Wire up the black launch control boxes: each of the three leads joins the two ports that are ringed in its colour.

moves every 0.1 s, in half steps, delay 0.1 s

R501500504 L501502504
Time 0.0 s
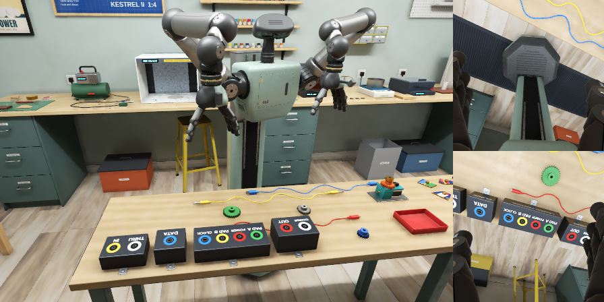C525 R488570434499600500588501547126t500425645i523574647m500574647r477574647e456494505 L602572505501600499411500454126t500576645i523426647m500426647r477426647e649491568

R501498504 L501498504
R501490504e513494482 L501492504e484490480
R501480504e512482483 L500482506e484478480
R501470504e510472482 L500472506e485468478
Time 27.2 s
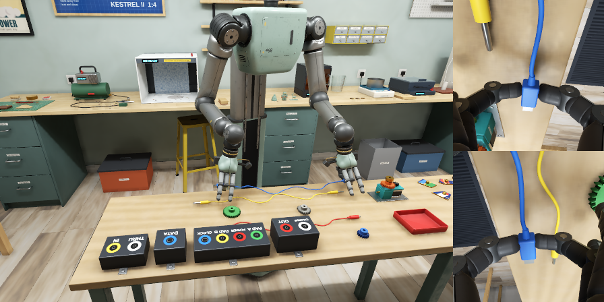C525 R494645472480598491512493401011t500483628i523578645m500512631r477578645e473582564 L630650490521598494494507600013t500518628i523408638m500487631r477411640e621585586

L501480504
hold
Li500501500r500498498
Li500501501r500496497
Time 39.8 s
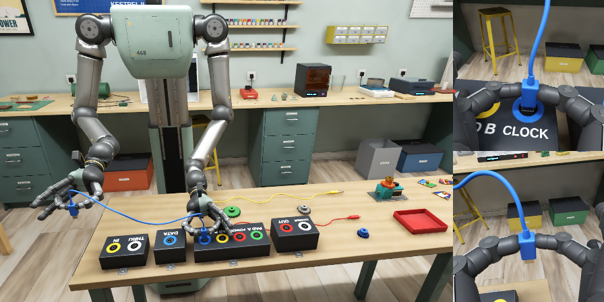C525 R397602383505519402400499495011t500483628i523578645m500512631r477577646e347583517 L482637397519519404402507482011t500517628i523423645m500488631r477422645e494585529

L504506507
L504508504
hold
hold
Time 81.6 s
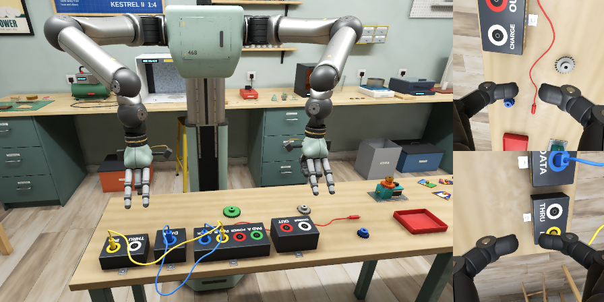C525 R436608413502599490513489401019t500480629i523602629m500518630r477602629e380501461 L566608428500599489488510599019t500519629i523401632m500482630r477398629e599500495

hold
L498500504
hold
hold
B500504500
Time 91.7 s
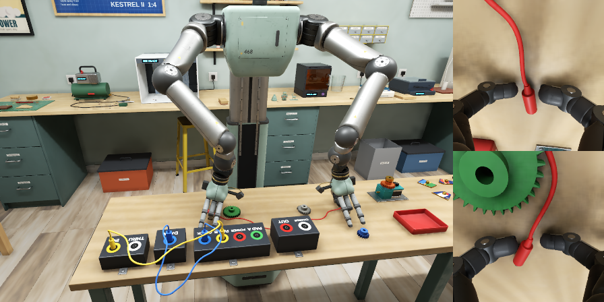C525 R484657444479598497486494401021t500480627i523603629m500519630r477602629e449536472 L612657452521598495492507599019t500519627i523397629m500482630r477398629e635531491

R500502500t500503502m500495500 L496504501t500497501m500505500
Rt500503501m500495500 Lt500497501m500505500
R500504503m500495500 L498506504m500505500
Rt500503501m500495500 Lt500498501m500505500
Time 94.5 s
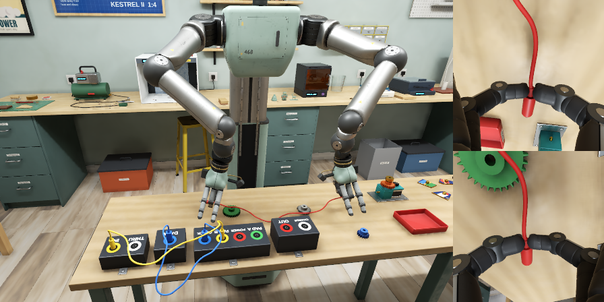C525 R484644444482598495485492401002t500487629i523593637m500506630r477589639e443529471 L611643451519598494491508599002t500513629i523410639m500493630r477411639e641523492

R497440500484504471500i500499501r500494503 L494420497489488524500t500496498r500505502e544462527
R499434499483504467500t500504498i500498501m500493496r500495503 L490414490488488528500t500496498i500498499m500506497r500505502e547458533
R497436497483504467500i500497502m500494497r500496502 L486418485486488529500t500495498i500498498m500508496r500504502e540468534
R500438492481504468500t500505498i500497502m500493496r500496502 L482426481486488529500t500494497m500509495r500504502e533478532
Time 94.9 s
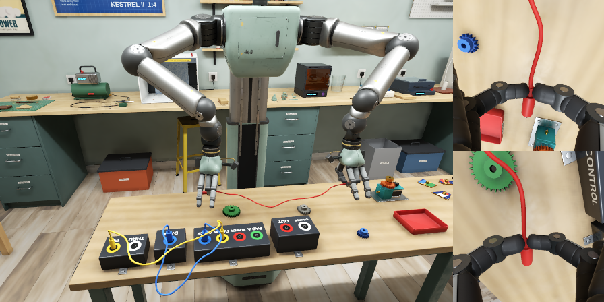C525 R485630443503599483479484403001t500487629i523590639m500506630r477582643e425522479 L609626449502599486480514597002t500513629i523413641m500493631r477418643e654514501

R503440489481506468500t500506497i500496503m500492495 L480430475486488529500t500496498m500506497e526482528
R507446488481506468500m500490494r500497501 L475438474485490528500i500497498
R509450483481506468500t500507496i500499501m500489493 L471442469482492528500
R509452480481508468500t500508496i500501499m500488493 L466450469484492529500r500499500
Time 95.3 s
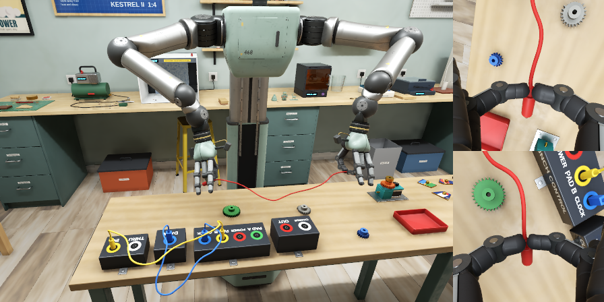C525 R487617439524592469471476407000t500488629i523587641m500506630r477578645e409517492 L604611443482595474469519593001t500513629i523415642m500493631r477421644e663508511

R512452478480510470500e481496526 L463454466484490529500i500496497
R513458476478510471500e488502519 L460460463482490528500
R516462471478512471500t500507496m500489493e494508511 L456466462481490526500
R518466469478514471500t500508496m500488493e501512501 L454472463481490526500t500496498m500507496
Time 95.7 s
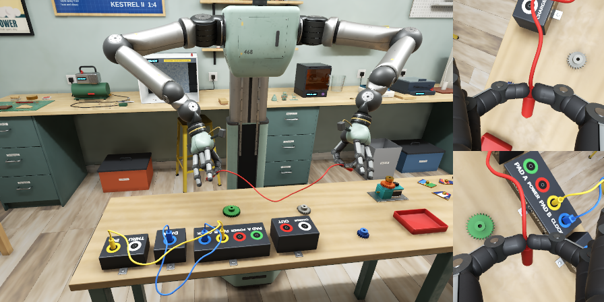C525 R490607433540579453458470414000t500488629i523584643m500506630r477578645e401515503 L595601434466585461458523588001t500513629i523415642m500493631r477420644e667509517

R518468467478514471500t500507497m500489494e509520495 L453474462482490528500r500501500
R520474465478516474500t500507496m500488493e515528486 L452480463482488528500
R521480464480520475500t500508495m500487492e523536475 L449484463481486526500m500506497
R524482461480522475500e528538468 L449488463481486526500t500495498m500507496r500501500
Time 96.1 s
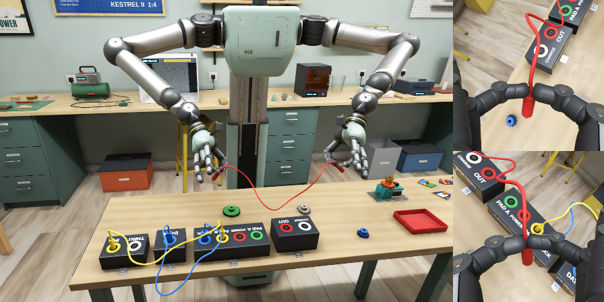C525 R494599425548561437442468425000t500488629i523584643m500506631r477578645e399517506 L584595425454571447446525580001t500513629i523415643m500493631r477421644e666513517

R524488461481522477500 L447492464482486525500t500494497i500496497m500509495
R524494461481524477500t500507496m500488493 L447496464482484525500m500510494r500501501
R522496463482528478500t500508495m500487492 L446498469482484525500m500509495
R521500464484528480500 L449504471482482525500m500510494e453560465
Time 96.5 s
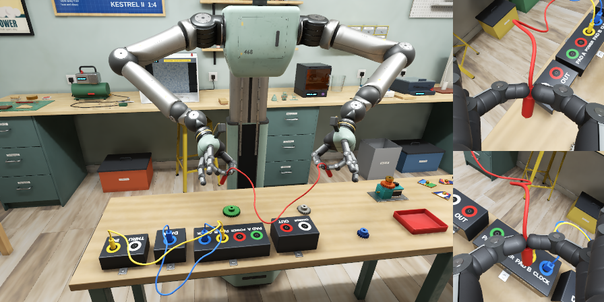C525 R499597415544544422425470441000t500488629i523584643m500506631r477578645e404526503 L572594416449554433433523570001t500512629i523416643m500494631r477422645e663522515

R522504465484528480500 L447506473482480525500t500493496m500511493e447560462
R522510468485530481500 L448512474484480524500m500512492
R519514471488532481500 L448514477484480524500t500492495m500513492
R518520472488532481500e585568467 L448518480485478525500
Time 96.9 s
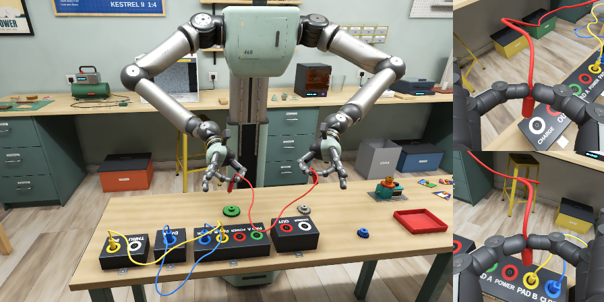C525 R503598406531530410411477462000t500488629i523584643m500506631r477578645e414539497 L561595409451536421420518557001t500512629i523416643m500494631r477422645e655534510

R516526476488532481500e591566472 L450526481487478524500
R515534478489532483500 L452534484487478524500
R513544479491532484500 L455544487487478524500
R512564483491530484500 L461564493489478521500e387580494
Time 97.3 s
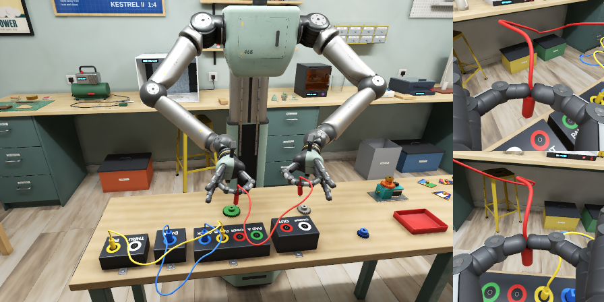C525 R505604400512520403402488485000t500488629i523584643m500506631r477578645e430553493 L550601404460520411410507543000t500512629i523416643m500494631r477422645e640550507

R510578490493528484500 L465576497491482517500e383572498
R504570496496518490500 L479566501494488511500e405552501
R503552500497508497500 L490546504497494506500e435530501
R501528504t500507496m500489493 L498524504t500493496i500495497m500511493
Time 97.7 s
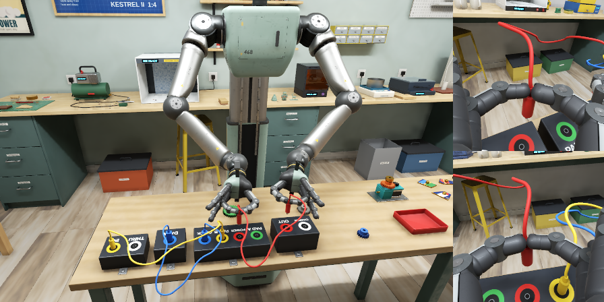C525 R506619397497515401400497502000t500488629i523584643m500506631r477578645e450566496 L544615402468511406405498532000t500512629i523416643m500494631r477422645e620564509

R501508504t500505498m500492496r500499501 Lt500495498m500507496r500501500
R501500504500500500500t500504498i500505497m500494497r500501500 Lt500496498m500506497r500500499
Li500497498r500499499
Ri500505497m500493496r500502499 Lr500497499
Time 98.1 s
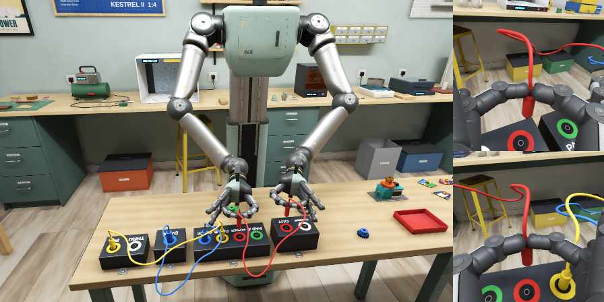C525 R506622397497515401400497503000t500488630i523585642m500506631r477578645e453568497 L544617402468511406405498532001t500512629i523412641m500494631r477423645e618566509

R501496501 Li500498499
hold
L499498501
hold
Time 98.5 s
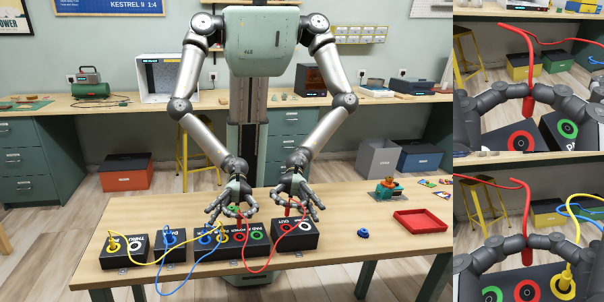C525 R506622397497515401400497503000t500488630i523589640m500506631r477580644e453568497 L544617402468511406405498532001t500512629i523411640m500494631r477420644e618566509

hold
hold
hold
hold
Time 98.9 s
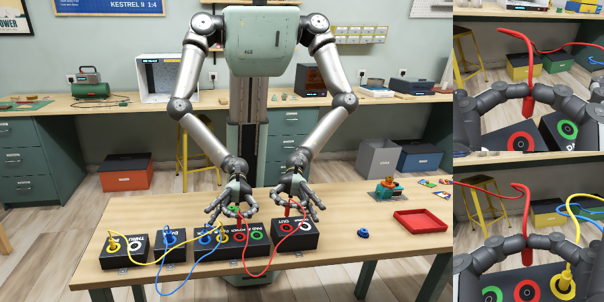C525 R506622397497515401400497503000t500488630i523589640m500506631r477580644e453568497 L544616402468511406405498532001t500512629i523410639m500494631r477420644e618566509

hold
hold
hold
hold
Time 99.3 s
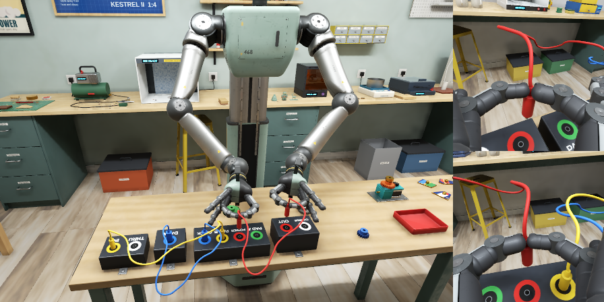C525 R506622397497515401400497503000t500488630i523589640m500506631r477580644e453568497 L544616402468511406405498532001t500512629i523410639m500494631r477420644e618566509

hold
R503508509 L501508507499500501500
R504518513 L504520510496500501500
R504528516500500503500 L505532514494500503500
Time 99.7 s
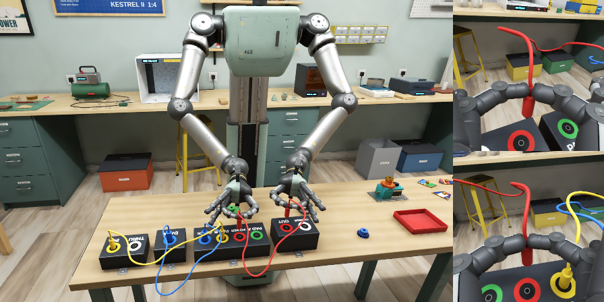C525 R506623398497515401400497503000t500488630i523589640m500506631r477580644e453568497 L544618402468511406405498531001t500512629i523410639m500494631r477420644e617566509

R504534519 L505538514494500503500
R505532517500500503500 L507536513494500503500
R504522513e533506500 L504524510
R503510509 L503512509
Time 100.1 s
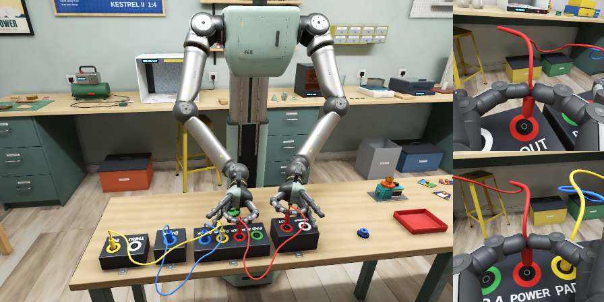C525 R507630400496515401400495503000t500488630i523589640m500506631r477580644e458572500 L546626404468506405405497532001t500512629i523410639m500494631r477420644e611571513

L501502504499498501500
R501498504
L498498504
hold
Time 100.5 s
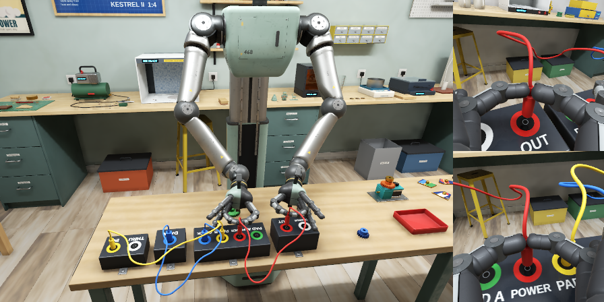C525 R507631401496515401400495503000t500488630i523589640m500506631r477580644e459572500 L546626405469505405405497531001t500512629i523410639m500494631r477420644e609572514

hold
R503498503 L500496503499502499500
R503496503
hold
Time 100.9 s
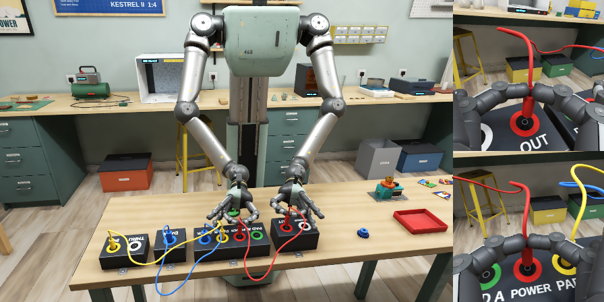C525 R507631401496515401400495503000t500488630i523589640m500506631r477580644e459572500 L546626405468505405405497532001t500512629i523410639m500494631r477420644e609572514

hold
L501498504
hold
L501500504
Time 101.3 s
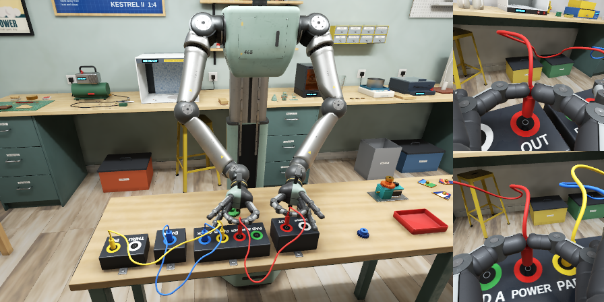C525 R507631401496515401400495503000t500488630i523589640m500506631r477580644e459572500 L546626405468505405405497532001t500512629i523410639m500494631r477420644e609572514

R500502503 L500502503
R500506503 L500506503
R501510504 L500510506
R501512504 L500510506
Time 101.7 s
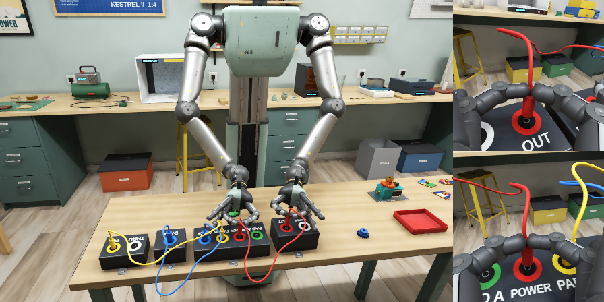C525 R507632401496515401400495503000t500488630i523589640m500506631r477580644e460572500 L546628405468505405405497532001t500512629i523410639m500494631r477420644e608573514

R503510506 L500508506
R501508504 L500508506m500507496
Rt500505497m500492495 Lt500495497i500501500m500509495r500501500
Rt500506496m500491494r500499500 Lt500494497m500510494
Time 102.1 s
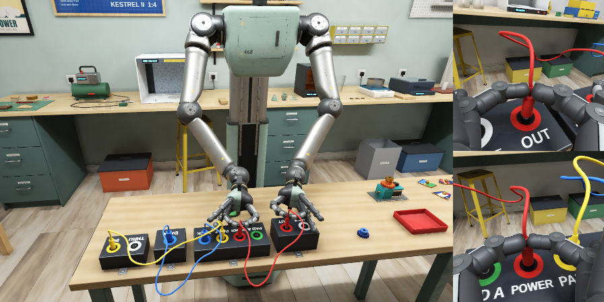C525 R507634401496515401400495503000t500488629i523589640m500506631r477580644e462573501 L546629405468505405405497532001t500512629i523410640m500494631r477420644e606573515

Rt500504498i500501499m500493496r500501499 Lt500493496i500502501m500511493r500502501
Ri500503498r500505497 Lt500492496i500505503m500512493
Rt500505498i500504497r500507497 Lt500492495i500506504m500513492
Rt500504498i500506496r500508496 Li500505503
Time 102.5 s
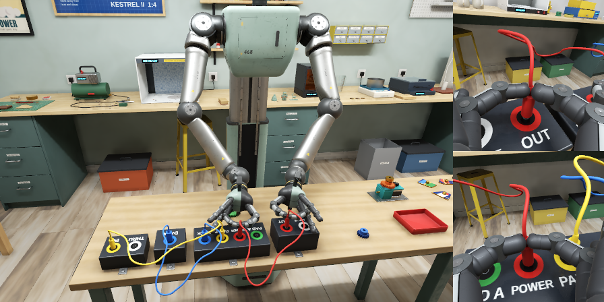C525 R507634401496515401400495503000t500488629i523589640m500506631r477582643e462573501 L546629405468505405405497532001t500512629i523414641m500494631r477422645e606573515

Ri500505496r500507497
Ri500505496r500505497 Li500500499
Li500500499
Rr500503497 Li500501500
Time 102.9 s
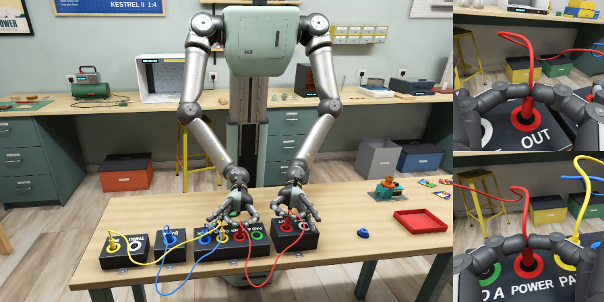C525 R507634401496515401400495503000t500488629i523592638m500506631r477590639e462573501 L546629405468505405405497532000t500512629i523418643m500494631r477422645e606573515

R498506504i500505496 L503508506t500487492i500502501m500520486r500498499
R500514506i500506495r500504497 L503514506t500481486m500528476r500497499
R498520507r500503498 L503520509t500480485i500502501m500528474r500499499
R498522507i500506495r500503498 L503524509i500502501m500528475
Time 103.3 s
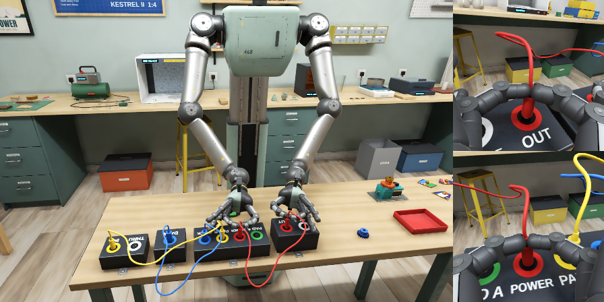C525 R507635401496515401400495503000t500488629i523593637m500506631r477593636e462574501 L546629405468504405405497532000t500511629i523419644m500495630r477420644e605574515

R500522506 L503526509i500502501r500502501
Li500502501
R500516506 L501514504m500529474
R500508506 L503508506
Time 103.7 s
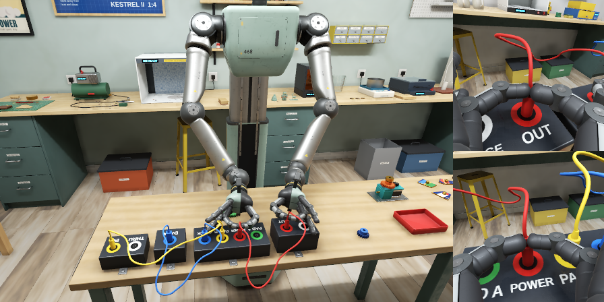C525 R507635401496514401400496503000t500488629i523595636m500506631r477595635e464574502 L546630405468504405405497532000t500511628i523421645m500495631r477422645e602574515

R500504506t500505497m500491495r500499501 L503504506e489504502
hold
R500504506t500506497i500503498m500490494 L503504506
hold
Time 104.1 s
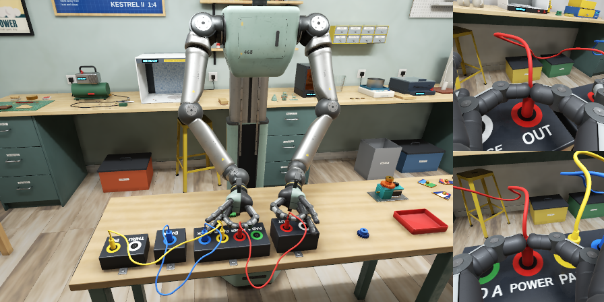C525 R507635401496515401400496503000t500488629i523595636m500506631r477595635e462574502 L546631405468505405405497532000t500511628i523422645m500495631r477422645e604575516

Rt500507496i500502498m500488493r500498501
hold
Rt500508495i500499500m500487492r500498501
R500502506t500509495i500496503m500486491r500499501 L501500507
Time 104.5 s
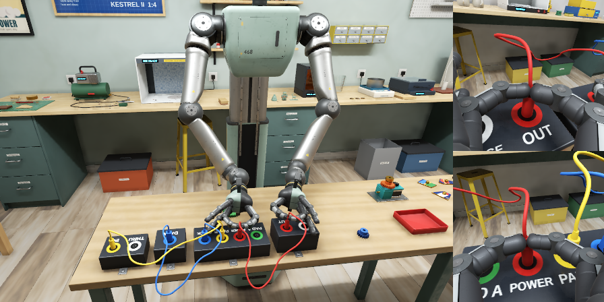C525 R507635401496515401400495503000t500488629i523596634m500506631r477593637e463574502 L546631405468505405405497532000t500511628i523422645m500495631r477422645e604575516

R500498506t500509494i500495504r500498501 L500494506
R500496506t500510494i500495503m500485490 L498492504
Lt500482487i500501500m500528476r500501500
R500496506t500511493i500498501m500484488r500499501
